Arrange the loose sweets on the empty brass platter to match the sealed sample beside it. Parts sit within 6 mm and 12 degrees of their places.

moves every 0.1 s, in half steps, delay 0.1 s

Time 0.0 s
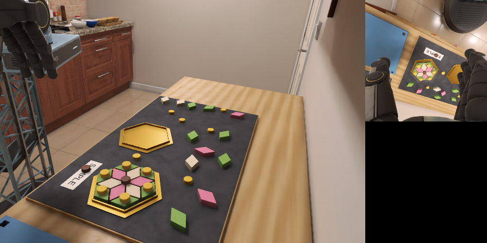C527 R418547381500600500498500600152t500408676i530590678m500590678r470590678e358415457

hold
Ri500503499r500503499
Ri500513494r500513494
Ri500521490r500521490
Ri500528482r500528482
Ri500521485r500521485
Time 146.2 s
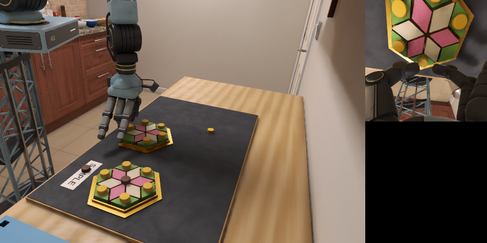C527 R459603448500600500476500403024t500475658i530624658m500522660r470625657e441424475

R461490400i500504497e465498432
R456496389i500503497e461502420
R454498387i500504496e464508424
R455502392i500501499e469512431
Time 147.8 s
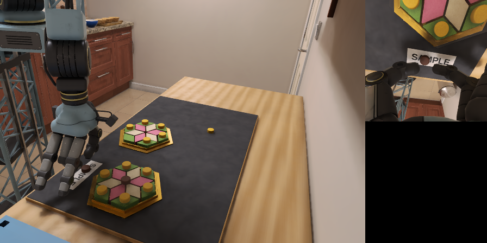C527 R439608397500600500476500403024t500475658i530625657m500523660r470625657e426431440

R502520499t500502500m500498500
R498512501t500505500m500495500
R500506500
R500502500t500504500m500495500
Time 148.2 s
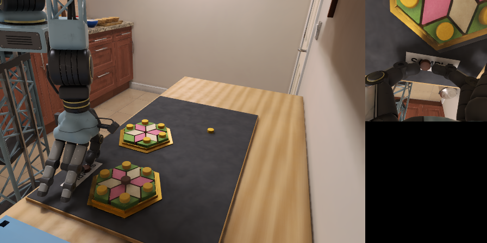C527 R440612397500600500476500403019t500477658i530624657m500520660r470625657e427435437

R500500500t500503500m500495500
Rt500498500m500499500
Rt500500499i500497502m500497498r500499501
Ri500493505r500496503
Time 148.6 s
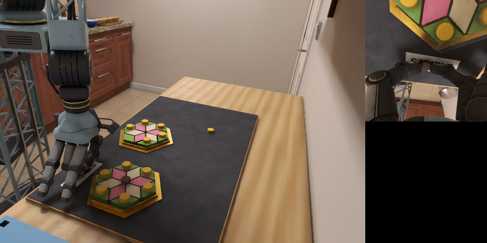C527 R440612397500600500476500403015t500479658i530624657m500517661r470624657e427435437

Rt500502499i500493506m500496498r500495505
Ri500495504r500495504
R500494500i500495504r500493505
R501486502i500493505m500497499r500493505
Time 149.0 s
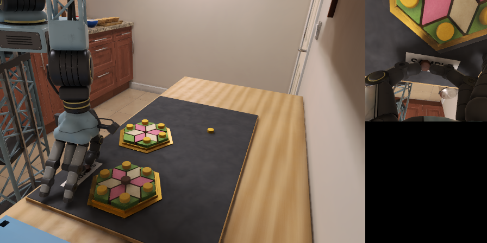C527 R440612397500600500476500403015t500478658i530617663m500517660r470619662e427435437

R504474505499502498500r500494505
R507462510r500495503
R514452519500504500500
R524452532501506502500i500499501r500499500
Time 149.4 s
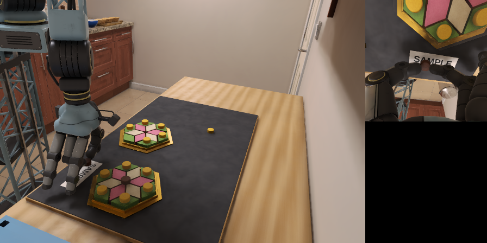C527 R441606399501600499475500403015t500478658i530612667m500517660r470612667e426431440

R545466561501510502500r500499500
R562482584500512500500
R572490598500514500500
R573492600500516500500
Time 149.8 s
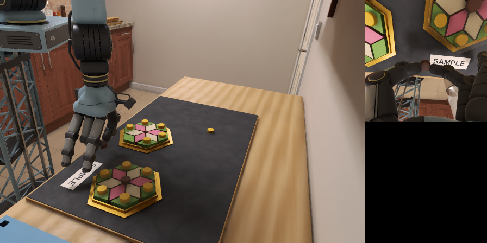C527 R451600412500600500468500405015t500478658i530611668m500517660r470610668e431425454

R572494598500516500500
R572498598500514500500
R569502594500514500500
R562508584500514500500
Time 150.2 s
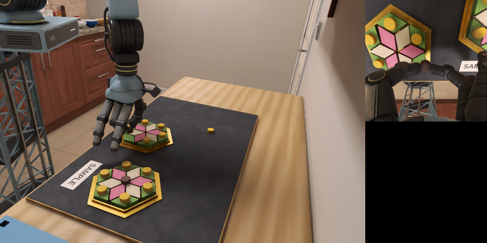C527 R466599433500600500457500410015t500478658i530611668m500517660r470609668e440424472

R546516563502510499500
R531520542502506499500
R514514519
R506504508
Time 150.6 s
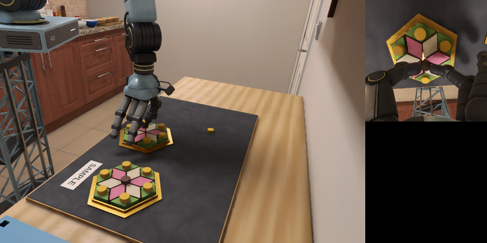C527 R474602445500600500451500413015t500478658i530611668m500517660r470609668e447427483

hold
hold
R500512500
R498524501
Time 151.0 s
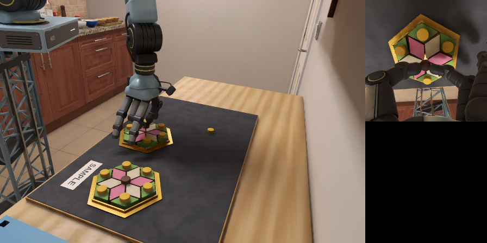C527 R475602445500600500451500413015t500478658i530611668m500517660r470609668e447427483

R498524501
R499516498m500498499r500501500
R500508500t500501500m500499500r500501500
R500506500t500499500m500501500r500499500
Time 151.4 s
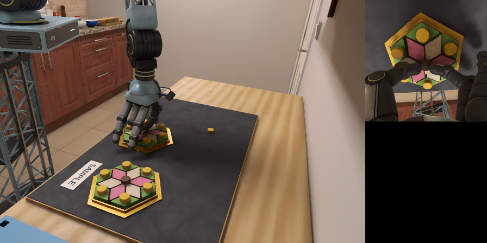C527 R475607445500600500451500413015t500478658i530611668m500517660r470610668e449430481

Rr500499500
Rt500498500m500502500
Rt500497500i500504497m500504500r500505497
Rt500497500i500509494m500505500r500508495
Rt500498500i500511492r500509494
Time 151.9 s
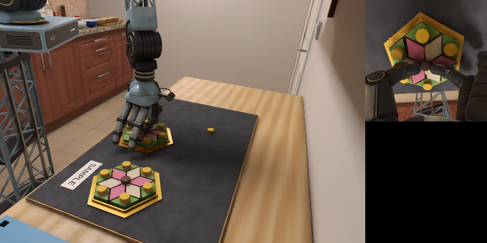C527 R475607445500600500451500413018t500477658i530611668m500518660r470610667e449431480

Ri500509493r500509494
R498498501i500506495r500508494
R498488501
R503480500r500502498
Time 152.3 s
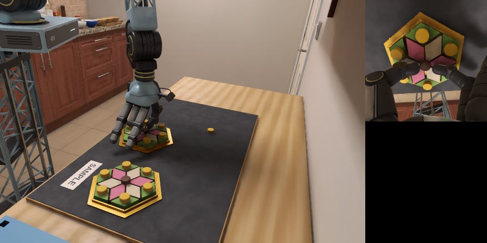C527 R475607445500600500451500413024t500475658i530622659m500522660r470622659e449431480

R522476506r500503498
R545478511i500501499
R579484519r500503497
R603490526
